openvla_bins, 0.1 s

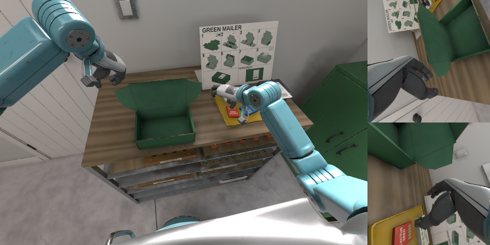R 172 -97 645, 13 18 98, -76 -61 21, 75, tips 15 1 124, 21 92 126, 4 92 125. L -246 -126 471, -57 39 72, -60 41 -69, 34, tips 15 -23 124, 21 -71 126, 4 -72 126. Base. Camera 546, 0 -61 -79

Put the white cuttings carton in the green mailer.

139 120 135 120 134 143 201 128 128 128 128 128 128 128 128 128 127 128 128 118 137 140 90 128 128 128 128 128 128 128 128 128 128 128 128
